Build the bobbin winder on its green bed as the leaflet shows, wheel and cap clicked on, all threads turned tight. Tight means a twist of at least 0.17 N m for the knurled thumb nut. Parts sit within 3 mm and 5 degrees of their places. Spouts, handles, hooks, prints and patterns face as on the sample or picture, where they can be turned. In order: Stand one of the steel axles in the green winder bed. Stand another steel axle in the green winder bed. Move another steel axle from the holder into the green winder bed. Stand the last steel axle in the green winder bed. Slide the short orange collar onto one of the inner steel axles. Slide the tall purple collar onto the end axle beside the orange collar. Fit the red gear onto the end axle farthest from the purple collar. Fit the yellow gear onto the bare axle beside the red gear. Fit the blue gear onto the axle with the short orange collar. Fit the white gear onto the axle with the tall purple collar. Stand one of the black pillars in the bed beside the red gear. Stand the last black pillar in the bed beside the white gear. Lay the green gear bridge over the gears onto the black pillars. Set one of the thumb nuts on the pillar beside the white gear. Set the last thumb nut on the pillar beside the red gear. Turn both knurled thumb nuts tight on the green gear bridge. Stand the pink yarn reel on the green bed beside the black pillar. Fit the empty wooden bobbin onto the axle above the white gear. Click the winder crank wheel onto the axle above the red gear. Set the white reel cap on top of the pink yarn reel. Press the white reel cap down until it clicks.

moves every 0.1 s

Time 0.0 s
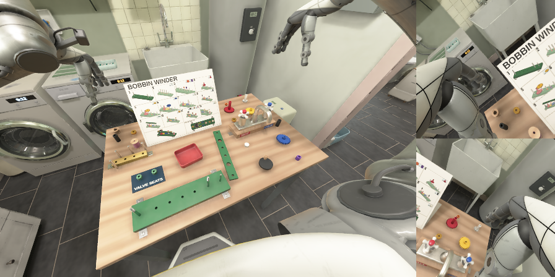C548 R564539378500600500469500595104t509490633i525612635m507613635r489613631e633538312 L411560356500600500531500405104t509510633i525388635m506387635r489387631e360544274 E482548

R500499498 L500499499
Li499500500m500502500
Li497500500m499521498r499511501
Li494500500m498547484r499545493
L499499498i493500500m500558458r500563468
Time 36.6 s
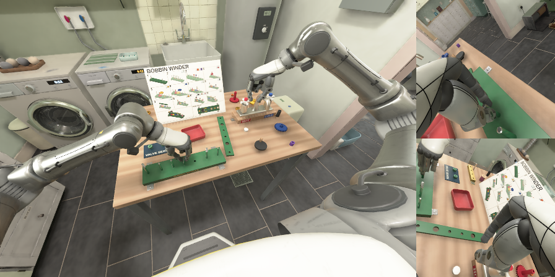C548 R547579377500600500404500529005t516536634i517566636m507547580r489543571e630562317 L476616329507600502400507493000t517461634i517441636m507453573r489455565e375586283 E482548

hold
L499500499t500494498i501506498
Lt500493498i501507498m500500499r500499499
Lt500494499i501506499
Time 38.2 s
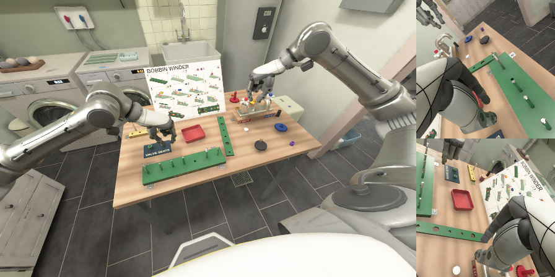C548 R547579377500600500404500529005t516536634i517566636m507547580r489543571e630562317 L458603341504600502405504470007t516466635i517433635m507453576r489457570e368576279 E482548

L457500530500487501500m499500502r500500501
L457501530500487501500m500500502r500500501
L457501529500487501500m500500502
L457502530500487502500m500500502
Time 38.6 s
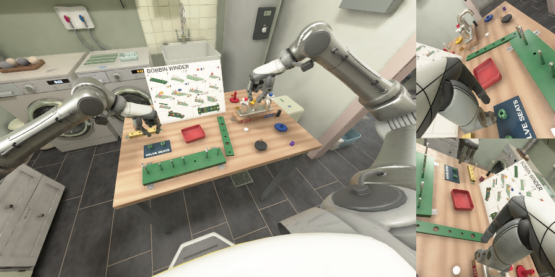C548 R547579377500600500404500529005t516536634i517566636m507547580r489543571e630562317 L440604354503600501412503452007t516466635i516433635m507453578r489457571e364574275 E482548

L458501530500487502500m500500502
L458501530500488501500m500500502
L458501530500488501500
L457502530500488502500
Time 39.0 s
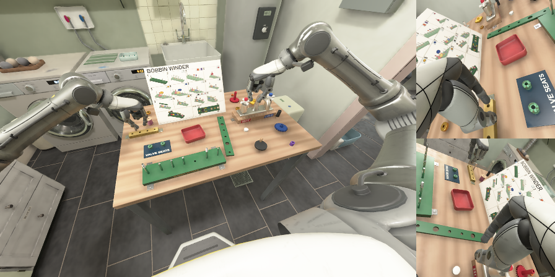C548 R547579377500600500404500529005t516536634i517566636m507547580r489543571e630562317 L422605367502600500422501438007t516466635i516433635m507453580r489457571e364572275 E482548

L460504528500489502500
L465506524500492501500
L475507517
L485507511
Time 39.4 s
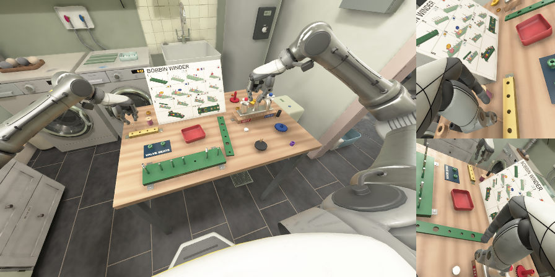C548 R547579377500600500404500529005t516536634i517566636m507547580r489543571e630562317 L409608376501600500428500431007t516466635i516433635m507453580r489457571e365571277 E482548

L493504504
hold
hold
hold
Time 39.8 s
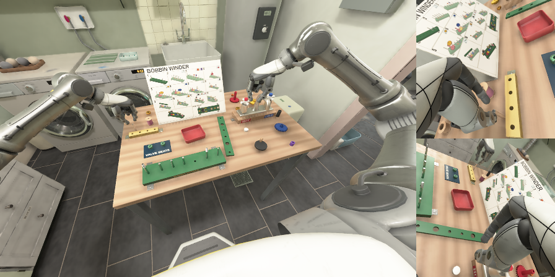C548 R547579377500600500404500529005t516536634i517566636m507547580r489543571e630562317 L408608377500600500428500431007t516466635i516433635m507453580r489457571e366572277 E482548

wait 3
L500499499
hold
L500501499
L500505499
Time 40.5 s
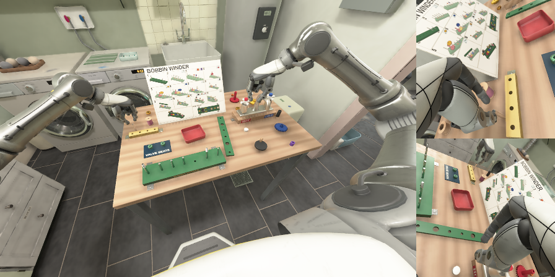C548 R547579377500600500404500529005t516536634i517566636m507547580r489543571e630562317 L408609377500600500428500431007t516466635i516433635m507453580r489457571e366572278 E482548

L499510499
L499515499
L500516499
L500513499
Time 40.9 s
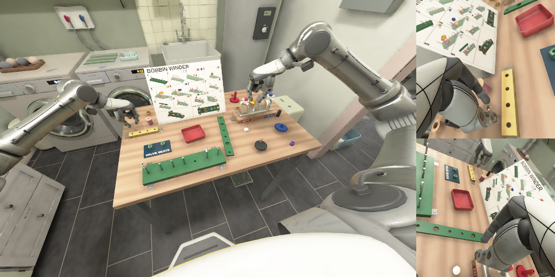C548 R547579377500600500404500529005t516536634i517566636m507547580r489543571e630562317 L408614377500600500428500431007t516466635i516433635m507453580r489457571e366575277 E482548

L500507499
hold
hold
hold
Lt501495500i501503500
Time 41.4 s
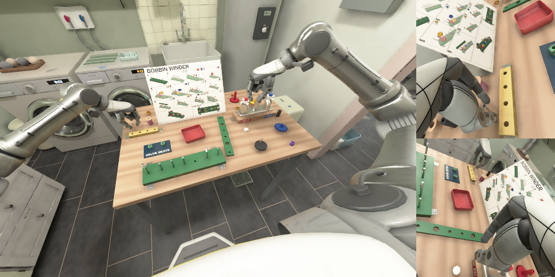C548 R547579377500600500404500529005t516536634i517566636m507547580r489543571e630562317 L408616377500600500428500431007t516466635i516433635m507453580r489457571e366576277 E482548

Lt501494500i501505500
Lt501494500
Lt501494500i500505500
Lt501495500i500505500
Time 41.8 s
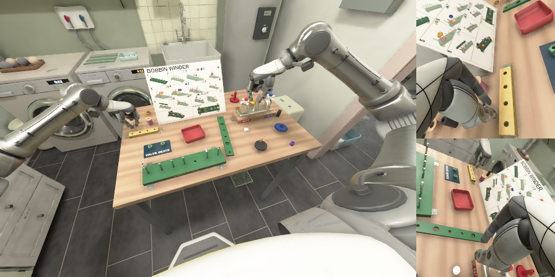C548 R547579377500600500404500529005t516536634i517566636m507547580r489543571e630562317 L408616377500600500428500431000t517460635i517437636m507453580r489457571e366576277 E482548

L500498499t500499499i500501499
L500491499500502500500t501495498i501505498m500500499r500500499
L500482499500504500500t501490496i502509496m500500496r500500497
L501469498501506500500t501489497
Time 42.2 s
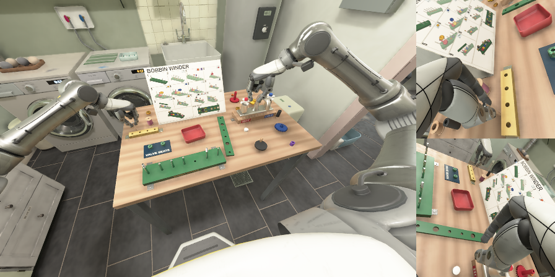C548 R547579377500600500404500529005t516536634i517566636m507547580r489543571e630562317 L408613377500600500426500433000t517458634i518439635m507453579r489457570e367574278 E482548

L504461496501509499500t500490497i501509497m500500496r500500497
L512462491500510499500t501490497m500500497r500500497
L521471485500510499500t500491497m500500497r500500497
L533483479500510499500t501491497m500500497r500500497e500494502
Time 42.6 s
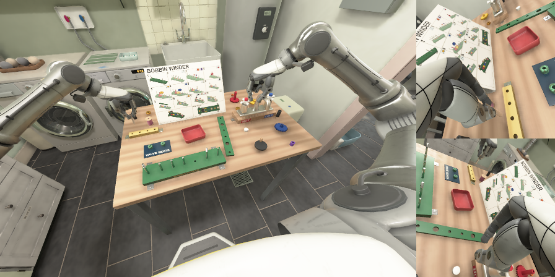C548 R547579377500600500404500529005t516536634i517566636m507547580r489543571e630562317 L413599374501600501418502443000t517458634i517439635m507453574r489457566e366568280 E482548

L541493474500511499500t501491497m500500497r500499497e501499502
L546497471500513499500t500491497m500500497r500499497
L546499471500513499500t500491497m500500497r500499497
L547500471500513499500t500491497m500500497r500499498
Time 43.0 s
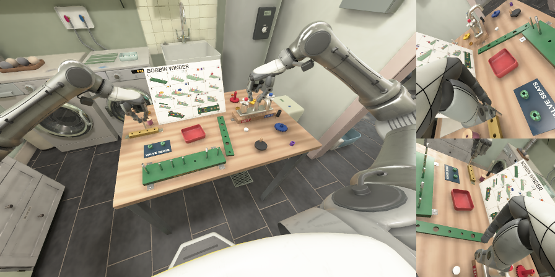C548 R547579377500600500404500529005t516536634i517566636m507547580r489543571e630562317 L431597364502600502409502458000t517458634i517439635m507452571r489456562e366568280 E482548

L547500471500513498500t500491497m500499497r500499498
L547499471500513498500t500491497r500499499
L547499470500513498500t500491497r500499499
L547499470499513499500t500491497
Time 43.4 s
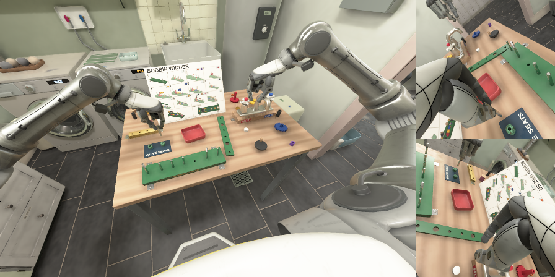C548 R547579377500600500404500529005t516536634i517566636m507547580r489543571e630562317 L451597352504600502403504476000t517458634i517439635m507451568r489454560e370571284 E482548

L547500471499513499500t500491497
L547500471500513498500t500491497
L546499471500512498500t500491497
L544502472500512499500t500491497
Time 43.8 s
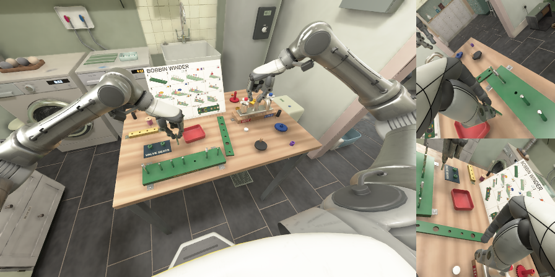C548 R547579377500600500404500529005t516536634i517566636m507547580r489543571e630562317 L471597340505600501400505494000t517458634i517439635m507451568r489454560e377573290 E482548

L540507475500511499500t500491497
L531517480500508498500t500491497
L521525486500505499500t500491497
L510526492t500491497
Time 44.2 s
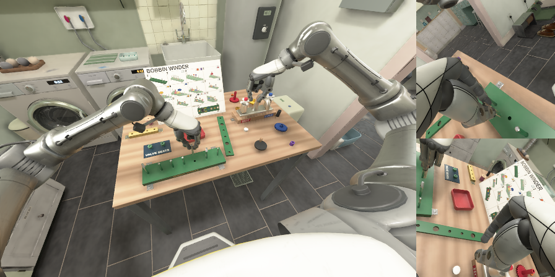C548 R546579377500600500404500529005t516536634i517566636m507547580r489543571e629562317 L485604333506600500400506506000t517458634i517439635m507451568r489454560e384579295 E482548

L503520496500501499500t500491497
L500511498t500491497i502510497
Lt500491497
Lt500491497
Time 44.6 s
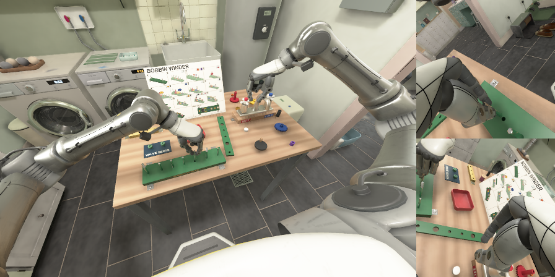C548 R547579377500600500404500529005t516536634i517566636m507547580r489543571e630562317 L486610332506600500400506507000t517458634i518439635m507451568r489454560e385583294 E482548

L499499499t499491497
Lt500491497
Lt500491497
L499499499t500491497i501509497
L498499499t500491497
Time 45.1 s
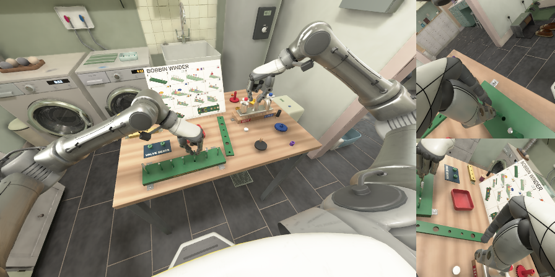C548 R547579377500600500404500529005t516536634i517566636m507547580r489543571e630562317 L486610332506600500400506507000t517458634i518439635m507451568r489454560e385583294 E482548

Lt500491497
Lt500491497
Lt500491497
Lt499491497
L500501499500500501500t499491497
L499503499501500502500t499491497
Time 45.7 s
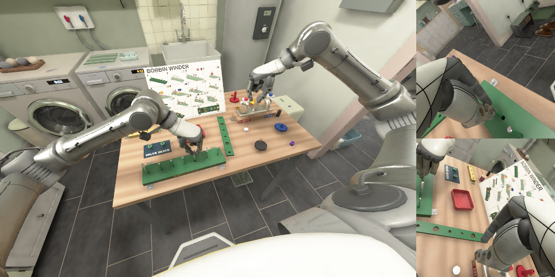C548 R547579377500600500404500529005t516536634i517566636m507547580r489543571e630562317 L486610332506600500400506507000t517458634i518439635m507451568r489454560e385583294 E482548

L499504499t499491497
L499504499t499491497
L499504499t499491497
L499504499t499491497
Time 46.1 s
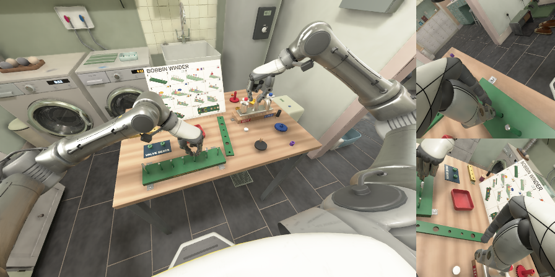C548 R547579377500600500404500529005t516536634i517566636m507547580r489543571e630562317 L485612332505600500400505507000t517458634i518439635m507451568r489454560e385583293 E482548

L499503498t499491497
Lt499491497
Lt499491497
L500499499t499491497
Lt499491497
Lt499491497
Lt499491497
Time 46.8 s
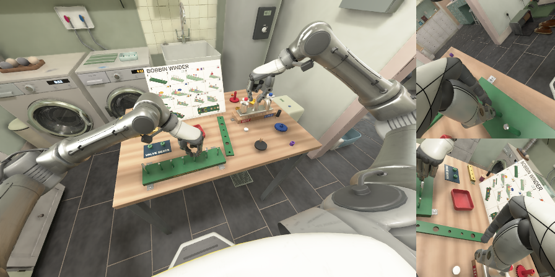C548 R547579377500600500404500529005t516536634i517566636m507547580r489543571e629562317 L485613332505600500400505507000t517458634i518439635m507451568r489454560e385584293 E482548

L499502499t499491497
L499505499501500499500t499491497
L499506498t499491497
L499505498t499491497
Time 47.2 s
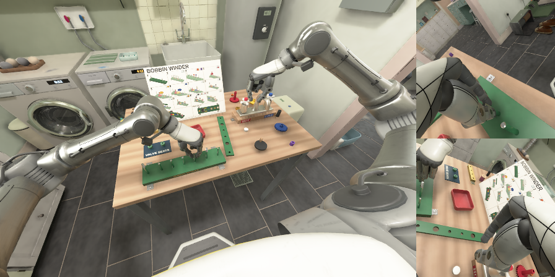C548 R547579377500600500404500529005t516536634i517566636m507547580r489543571e630562317 L485615332505600501400505507000t517458634i518439635m507451568r489454560e385585292 E482548

Lt499491497
Lt499491497
Lt499491497
Lt499491497
Lt499491497
Rt499495501i500507501m500500504 Lt499491497
Rt497481503i502521503m499504523 Lt499491497
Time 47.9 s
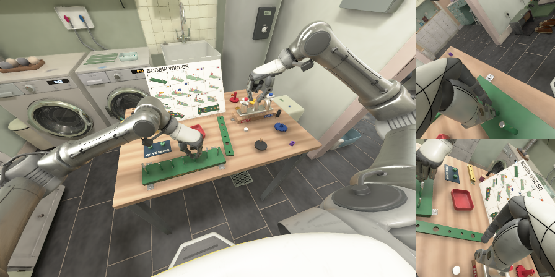C548 R547579377500600500404500529006t516535634i517567636m507547581r489543571e630562317 L485615332505600501400505507000t517458634i518439635m507451568r489454560e385586292 E482548

Rt494466501i505535501m497528546 Lt499491497
Rt494462498i508537498m499558548 Lt499491497
Rt496472496i507526496m500557530 Lt499491497
Rm503538508 Lt499491497
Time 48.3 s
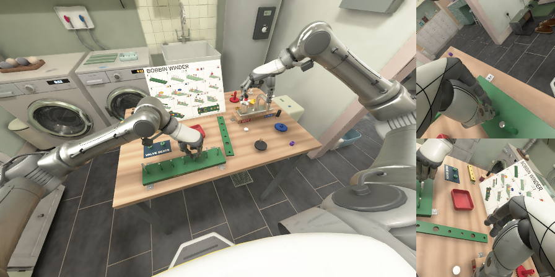C548 R547579377500600500404500529092t510495634i524609636m505597635r489543571e630562317 L485615332505600501400505507000t517458634i518439635m507451568r489454560e385586292 E482548

Rm502516500 Lt499491497
Ri501501500m501506500 Lt499491497
Lt499491497
R499499499t501504501i500496501m500498500 Lt500493497i501507497
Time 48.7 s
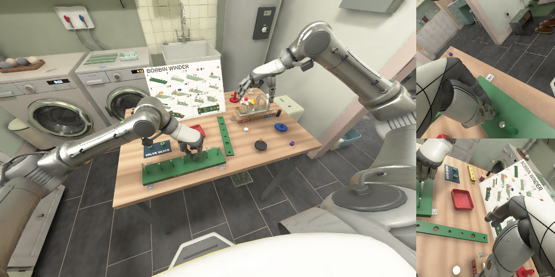C548 R547579377500600500404500529104t509490633i526613635m507613635r489543571e630562317 L485615332505600501400505507000t517458634i518439635m507451568r489454560e385586292 E482548

R495496503501501500500t501508501i500492501m500494500 Lt500497499i501503499
R490493510502502500500t502511501i500490501m500491500 Lt500501500i500499500
R481489520503503499500t502511500i500490500m500490500 L499500499
R474485528503504499500t502510500i500490500m500489500 L499499499i500499500
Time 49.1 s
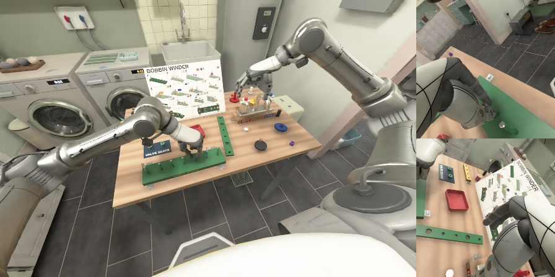C548 R542576381500600502405500531085t511501634i526602636m507604635r489543571e625562322 L485615332505600501400505507000t517460634i518438635m507451568r489454560e385586292 E482548

R469481534504505499500t502510500i500490499m500489500 L499492499500499500500t500501500i500499500
R467479537504505499500t502511500i500490500m500489500 L499481499500497500500t500503500i500497500
R466479538505505498500t502511500i500490500m500489500 L500466499500494500500t499504500i499496500
R466479538505505498500t502510500i500490500m500489500 L499455498500492500500i499497500m500500502r500501503
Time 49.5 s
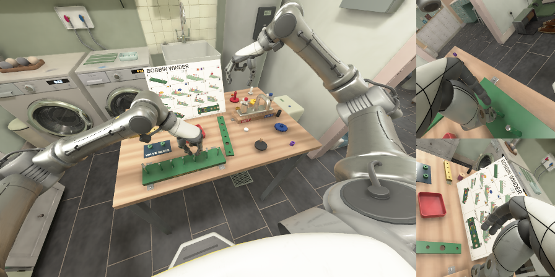C548 R530569397503600506407500538059t513514634i526589636m507590635r489543571e610560336 L485608332505600501400505502003t516462634i518435635m507451568r489454560e384582293 E482548

R466479538505506498500t502509500i500489500m500489500 L495447497500491500500i499499500m500499504r500501506
R466478538505506498500t501509500i500489500m500489500 L489446496500490500500t500501500m500500506r500501506
R466479538505505498500t501509500i500489500m500489500 L478451494500490500500m500502508r500501506
R466479538506505498500t501508501i500495500m500495500 L466459492499490500500r500501505
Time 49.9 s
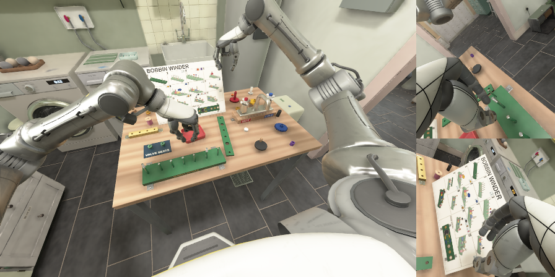C548 R516561413506599511410501544034t514525634i526575636m507576636r489543571e591555347 L481587331505600502401505488005t516464634i517434635m507452574r489455567e379569294 E482548

R466479538506506498500t500502500i500496500m500495500 L455472490499490501500m500501504r500501504
R466479538505506498500i500499500m500499500 L448484489499490501500m499500502
R467480537505505498500t500503499i500496499m500496499r500500499 L445493488499490500500m499500502
R470481534504504498500t500501500i500499500m500499500r500500501 L443498488499490500500m500500502
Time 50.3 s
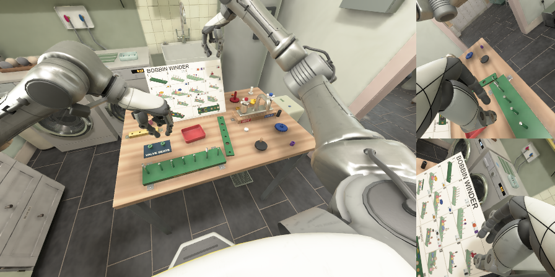C548 R503553430510598515414501551027t515529634i526571635m507572635r489543571e570546354 L461579327504600502404504474004t516464634i517434635m507453579r489456571e365563279 E482548

R477485526t500501500i500499500m500499500r500500501 L443500488500490501500
R485490517i500501500 L444500488500490501500
R494495509502500500500 L445500488499490501500
Rt500501500r500500499 L445500488499490501500
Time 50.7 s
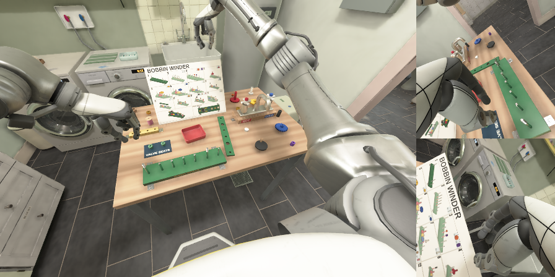C548 R495548438511598517415501553025t515530634i526571635m507571635r489543572e557538355 L438579322503600503409504460004t516464634i517434635m507453580r489456571e353560257 E482548

L445500489499490501500
L445500489499490501500
L444500489499490501500e490482450
L444500488499490501500
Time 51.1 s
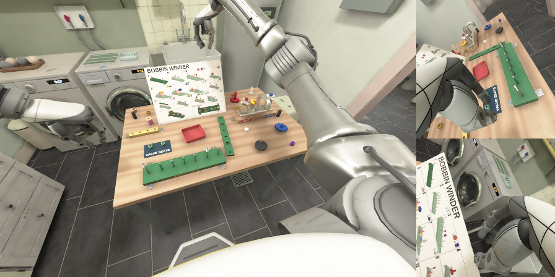C548 R495548439511598517415500553024t515531634i526571635m507571635r489543571e557538355 L414579317503600502415503447004t516464634i517434635m507453580r489456571e347554233 E482548

L445499488499489501500
L445499489499489501500
L445499489499490502500
L446500489499490502500
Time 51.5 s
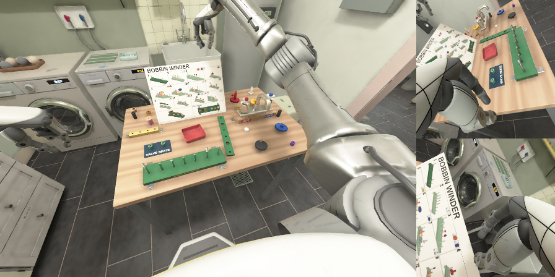C548 R495548439511598518415500553024t515531634i526571635m507571635r489543571e557538355 L391579313502600502424502435004t516464634i517434635m507453580r489456571e347545215 E482548

L446500489499490501500
L445500488499490501500
L445499488499490501500e506479482
L446499488499490501500
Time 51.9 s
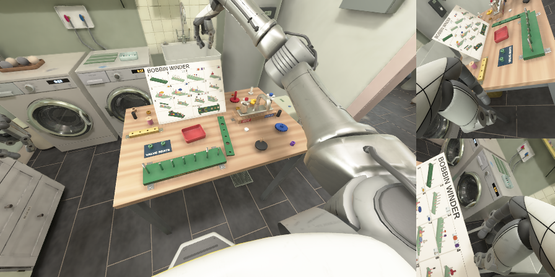C548 R495548439511598518415500553024t515531634i526571635m507571635r489543571e557539355 L367579308501600501435501424004t516464634i517434635m507453580r489456571e349535204 E482548

L448499488499493501500
L451499489500496501500
L461499491
L473500493
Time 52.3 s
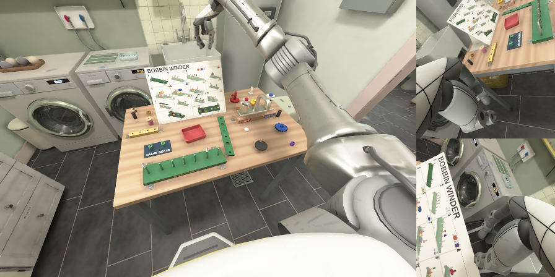C548 R495548439511598518415500553024t515531634i526571635m507571635r489543571e557539355 L347579304501600501440501420004t516464634i517434635m507453580r489456571e351532201 E482548

L487500496
L497499498
hold
hold
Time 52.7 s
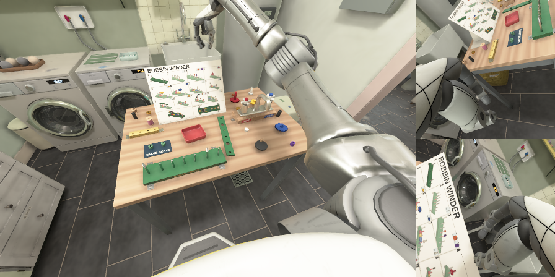C548 R496548439511598518415500553024t515531634i526571635m507571635r489543571e557539355 L343580303501600501440501420004t516464634i517434635m507453580r489456571e350533201 E482548

hold
hold
L503499498
R503499499 L504498498
hold
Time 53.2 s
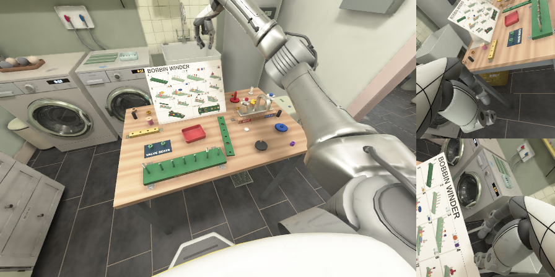C548 R496548439511598518415500553024t515531634i526571635m507571635r489543571e557539355 L344580303500600500440501420004t516464634i517434635m507453580r489456571e351533201 E482548

hold
hold
hold
B501495500
L502499499 B504485500
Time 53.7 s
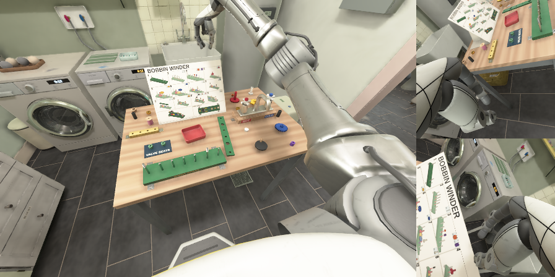C547 R496548439511598518415500553024t515531634i526571635m507571635r489543571e558539355 L344580303501600501440501420004t516464634i517434635m507453580r489456571e351533201 E482548

R503500500 B507471500
B510457500
B513447500
B515441499
